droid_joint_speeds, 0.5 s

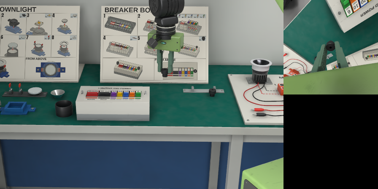R joints -1 47 104 0 29 -131, 860 15 122, 0 0 -100, 74 67 0, 25. Torso joints 736. Base. Camera -426 755 744, 81 -41 -43, -45 -89 0

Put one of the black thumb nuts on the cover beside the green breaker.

[-0.18, 0.02, 0.03, 0.00, -0.05, -0.99, 0.87, 0.000, 0.000, 0.000, 0.000]
